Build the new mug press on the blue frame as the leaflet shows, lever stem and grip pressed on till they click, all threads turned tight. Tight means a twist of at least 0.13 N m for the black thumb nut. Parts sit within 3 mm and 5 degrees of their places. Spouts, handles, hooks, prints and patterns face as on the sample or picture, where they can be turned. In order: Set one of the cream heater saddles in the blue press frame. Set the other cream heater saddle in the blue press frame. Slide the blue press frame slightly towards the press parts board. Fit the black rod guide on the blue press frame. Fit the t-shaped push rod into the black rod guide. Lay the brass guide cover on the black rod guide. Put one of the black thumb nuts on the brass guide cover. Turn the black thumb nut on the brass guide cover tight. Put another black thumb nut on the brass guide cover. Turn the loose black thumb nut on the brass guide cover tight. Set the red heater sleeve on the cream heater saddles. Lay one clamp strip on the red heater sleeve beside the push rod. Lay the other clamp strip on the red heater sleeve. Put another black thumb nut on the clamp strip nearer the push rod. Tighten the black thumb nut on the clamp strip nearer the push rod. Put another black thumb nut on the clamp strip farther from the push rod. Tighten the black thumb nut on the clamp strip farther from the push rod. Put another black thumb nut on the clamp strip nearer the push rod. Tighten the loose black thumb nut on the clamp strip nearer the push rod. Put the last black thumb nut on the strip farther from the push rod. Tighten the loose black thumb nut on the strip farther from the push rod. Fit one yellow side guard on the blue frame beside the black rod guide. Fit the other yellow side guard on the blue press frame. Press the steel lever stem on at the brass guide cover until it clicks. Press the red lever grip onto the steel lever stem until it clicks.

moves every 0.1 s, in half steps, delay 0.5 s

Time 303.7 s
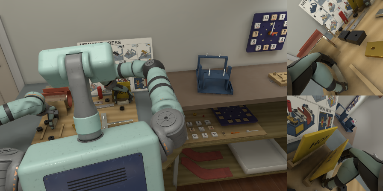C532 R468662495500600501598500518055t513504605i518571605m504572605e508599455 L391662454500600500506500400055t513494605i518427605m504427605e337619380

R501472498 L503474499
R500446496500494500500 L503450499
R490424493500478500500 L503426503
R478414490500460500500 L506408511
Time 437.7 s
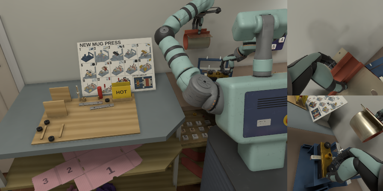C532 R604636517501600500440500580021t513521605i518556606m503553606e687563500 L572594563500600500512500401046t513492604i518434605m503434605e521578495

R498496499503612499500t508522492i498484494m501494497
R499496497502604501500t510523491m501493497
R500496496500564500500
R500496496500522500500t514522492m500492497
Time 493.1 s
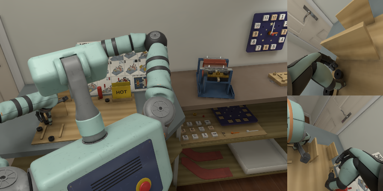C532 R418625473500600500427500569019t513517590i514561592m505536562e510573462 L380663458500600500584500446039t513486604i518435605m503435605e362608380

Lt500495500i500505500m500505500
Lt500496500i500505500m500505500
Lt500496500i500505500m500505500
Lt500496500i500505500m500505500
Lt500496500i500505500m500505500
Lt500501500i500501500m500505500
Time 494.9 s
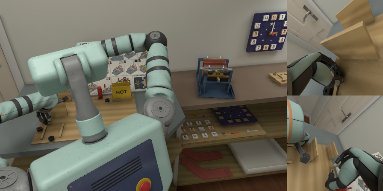C532 R418625473500600500427500569019t513517590i514561592m505536562e510573462 L380663458500600500584500446019t512477604i518446605m503447605e362608380

Rt501475510i503521509m498546539
Rt500479504i505516502m499546526
Rt498488500m500532511
Rm500518500
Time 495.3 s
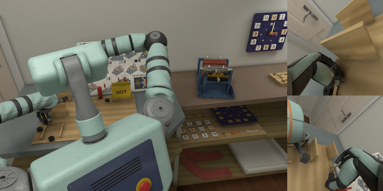C532 R418625473500600500427500569019t513517591i514562593m505536563e510573462 L380663458500600500584500446019t513477604i518446605m503447605e362608380

hold
Rt499502501m500503499
Rt500510501i500494501m500494499 L501480498
Rt500516501i500489501m500488500 L499454497
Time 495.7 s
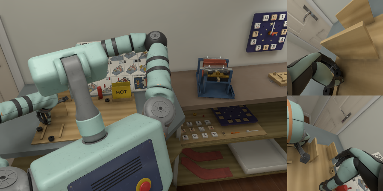C532 R418625473500600500427500569073t515494604i516586605m503572605e510573462 L380663458500600500584500446019t513477604i518446605m503447605e362608380

Rt500512501i500488501m500488500 L496426494500504500500t502489497i500508498
Rt500508500i500488500m500488500 L492404490500508500500
R493504481500498500500t500503499i500489500m500488500 L484394482500514500500t502488497m501504498
R482518459500496500500t500501498i500489500m500493500 L474396475500520500500t501488497
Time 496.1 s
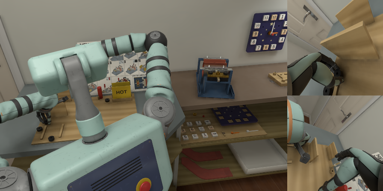C532 R418625473500600500427500569081t513490603i518589604m503589605e510573462 L380663458500600500584500446019t512477604i518446605m503447605e362608380

R469524442500494500500t500506499i500496500m500495500 L469404472500518500500i499509497
R466526431500494500500t500501500m500499500 L471414476498512499500
R464526426500494500500t500504500i500498500m500497500 L482438483498506499500
R464524424500494500500m500498500 L493472490500502500500t501487497
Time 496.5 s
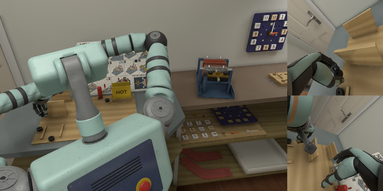C532 R418625473500600500427500569059t513505607i518576606m503575605e510573462 L379649457500600501582501443018t513477604i518446605m503447605e361600378

R464526426500494500500t500504500
R464528426500492500500t500501500
R465532427500492500500t500505499i500496499m500498499
R466536429499492502500t500502500i499500500m500499500
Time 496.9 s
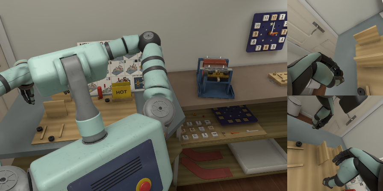C532 R412631462500600500425500566047t513508605i518568606m503567605e503573462 L373628452500600500574500433018t513477604i518446605m504447605e357591369

R471544438499492502500t500504500i500498500m500499500
R476552447500492500500t500501500i500502500m500501500
R483554461500492500500m500501500
R492552479
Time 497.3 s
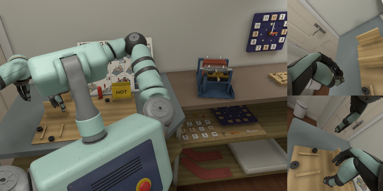C532 R404637446501600500421500562042t513511605i518565606m503566605e489573459 L372625451500600500574500432018t513477605i518446605m504447605e356590368

R500536491499496502500t500499500
R501514498
R503500499
hold
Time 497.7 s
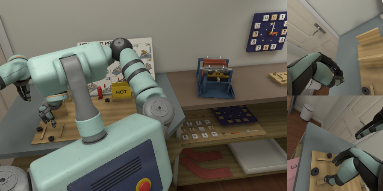C532 R396648432501600500418500557038t513514604i518564605m503565605e475577456 L372625451500600500574500432018t513477605i518446605m504447605e356590368

hold
hold
hold
R502496501 L504496500
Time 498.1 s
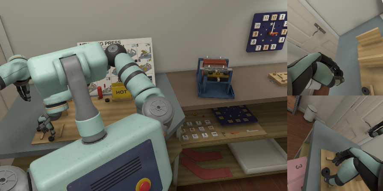C532 R395656429500600500416500554039t513514604i518565605m503565605e471582456 L372625451500600500574500432018t513477605i518446605m504447605e356590368

L504496500
hold
hold
R501514498500502500500
R501528498
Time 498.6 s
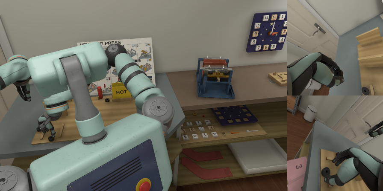C532 R395656429500600500416500554040t513513604i518565605m503565605e471582456 L372625451500600500574500432018t513477605i518446605m504447605e356590368

R501530498
R503526499
R503514499
hold
hold
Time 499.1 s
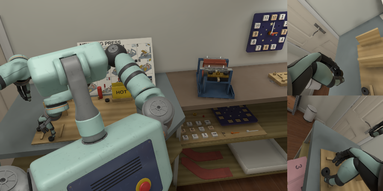C532 R395657429500600500416500555040t513513604i518565605m503565605e471583456 L372625451500600500574500432018t513477605i518446605m504447605e356590368

hold
hold
Rt500505500i500495500m500495500
hold
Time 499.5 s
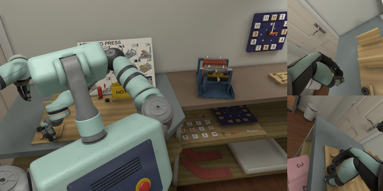C532 R395663429500600500417500555040t513513604i518565605m503565605e469586456 L372625451500600500574500432018t513477605i518446605m504447605e356590368

hold
Rt500504500i500496500m500495500
Rt500504500i500496500m500496500
Ri500496500m500495500
Rt500504500i500496500m500495500
Rt500504500i500496500m500495500
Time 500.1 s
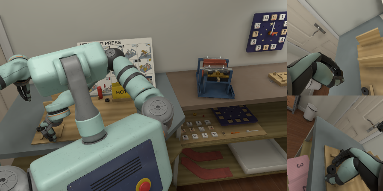C532 R395663429500600500417500555032t513517604i518561605m503561605e469586456 L372625451500600500574500432018t513477605i518446605m504447605e356590368

Rt500504500i500496500m500495500
Rt500499500i500501500m500495500
Rt500504499i500498499m500500499
R503498499t500510498i500495499m500499499
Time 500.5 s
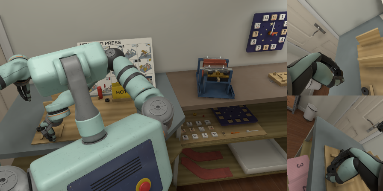C532 R395663429500600500417500555024t513521604i518557605m503556605e469586456 L372625451500600500574500432018t513477605i518446605m504447605e356590368

Rt501513497i500493499
Rt500509498i499495499
Ri499494498m500496499 Lt500487496m500503499
Rt501508498i499493498
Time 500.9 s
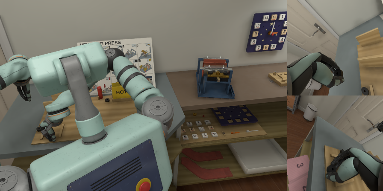C532 R395663429500600500417500555020t513521605i518555605m503552606e469586456 L372625451500600500574500432018t513477605i518446605m504447605e356590368

Rt501509498
hold
hold
R503472499t501510497
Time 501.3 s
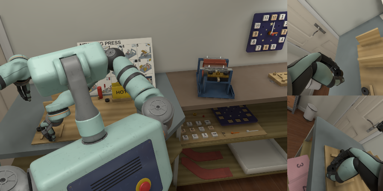C532 R395663429500600500417500555018t513523604i518555606m503554605e469586456 L372625451500600500574500432018t513477605i518446605m504447605e356590368

R507444503t501511497
R518424517i500493498
R532414535
R547420550t501511497i500492498
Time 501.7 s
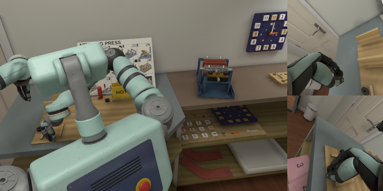C532 R395663429500600500417500555018t513523605i517554605m503553605e469586456 L372625451500600500574500432018t512477604i518446605m504447605e356590368

R555432563t501512497
R560444570
R564448571 L505498498
R564452571 L529498494
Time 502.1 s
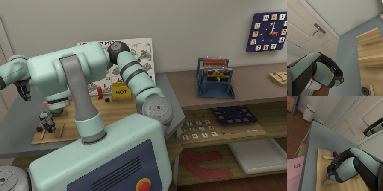C532 R398651432500600500417500555018t513523604i518554605m503553605e474580457 L372625451500600500574500432018t512477604i518446605m504447605e356590368

R564452571 L553496489
R558452564 L565496488
R548456553 L562496489
R526472530 L536498493
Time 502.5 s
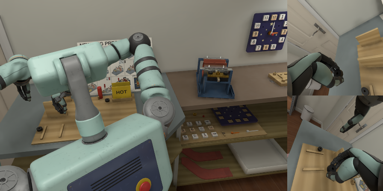C532 R410637446499600500417500555018t513524604i518554605m503553605e494573461 L372625451500600500574500432018t512477604i518446605m504447605e356590368

R507488508 L511498496498502499500
hold
R497498497 L497496497t502487497
hold
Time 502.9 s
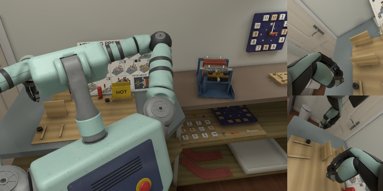C532 R423627461499600500416500555018t513524604i518554606m503553605e515573462 L384625449500600500574501432018t512477604i518446605m504447605e359587370

hold
R502496496 L502496496
R500496496 L502496496
hold
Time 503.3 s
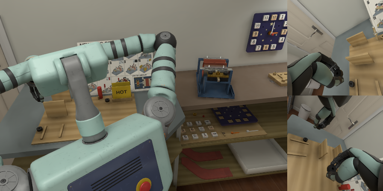C532 R425625464500600500417500555018t513524604i518554606m503553605e519574462 L386625449500600500573500432018t512477604i518446605m504447605e360585371

hold
hold
B499498500
B496491498
B492481495
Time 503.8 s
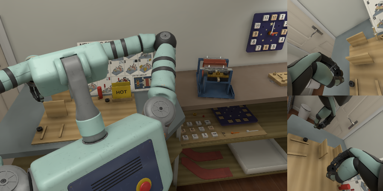C532 R426625464500600500417500555018t513524604i518554606m503553605e519573462 L387625449500600500573500432018t513477605i518446605m504447605e360585371

B487470493
B483461491
L511494501 B480454489
B478449488
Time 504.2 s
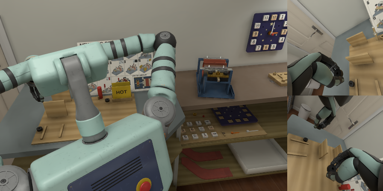C532 R426625464500600500417500555018t513524604i518554606m503553605e519573462 L387625449500600500573500432018t513477605i518446605m504447605e361585371

B476445487
B475442486
B474440485
Ri499491497m501496498 B474441485
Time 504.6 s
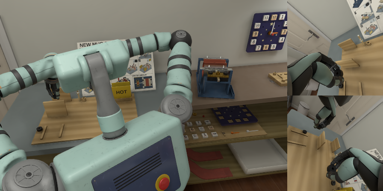C532 R445624469500600500418500557018t513524604i518554606m503553605e535573464 L405625455500600500571500430018t513477605i518446605m504447605e375585377

B476444486
B478449488
B480455489
B484463491
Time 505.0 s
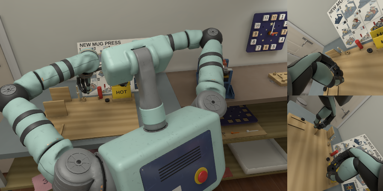C532 R476625476500600500420500561018t513524604i518554606m503553605e566573468 L437625464500600500568500427018t513477605i518446605m504447605e402585387

B488472493
B492481495
B496490498
B500494499
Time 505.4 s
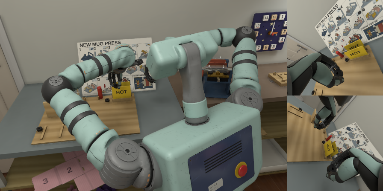C532 R509625483500600500423500564018t513523604i518554605m504553605e598573470 L469625472500600499565500424018t513477605i518446605m504447605e431585396

B504489497
B508479495
B512468493
B514459490
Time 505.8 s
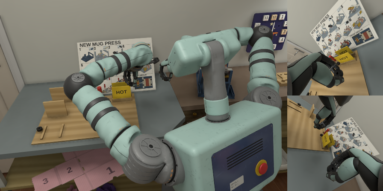C532 R523624485500600500424500565018t513523604i518554605m504552605e614573471 L483625475500600500564500423018t513477605i518446605m504447605e446585401

B516452488
B519446487
B521441486
B521439485
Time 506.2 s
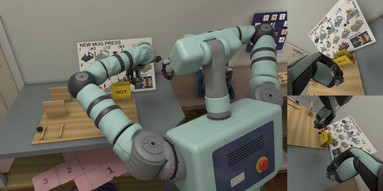C532 R528624490501600500425500566018t513523604i518554605m504552605e620573475 L487625480501600500563500422018t513477605i518446605m504447605e451585406

B521439485
B520440486
B519443487
B518448487
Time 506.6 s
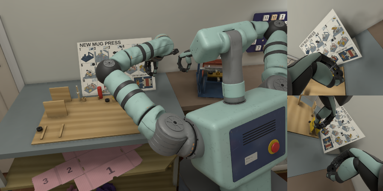C532 R550624509500600500428500569018t513523604i518554605m504552605e639573489 L509625501500600500560500420018t513477605i518446605m504447605e467585427

R496496494 B516455488
B513463491
B510472494
B506482496
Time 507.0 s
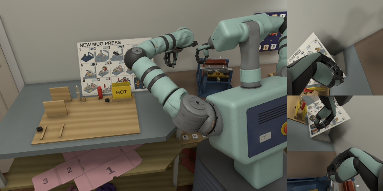C532 R577625531500600500431500572018t513523604i518554605m504552605e664573507 L535625525500600499556500417018t513477605i518446605m504447605e490585452

hold
hold
hold
hold
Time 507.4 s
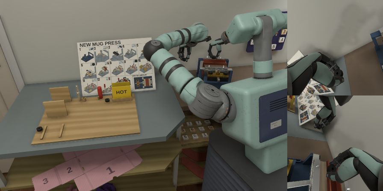C532 R596625546500600500433500574018t513523604i518554605m504552605e684573519 L554625541500600499554500416018t513477605i518446605m504447605e508585471

hold
hold
hold
hold
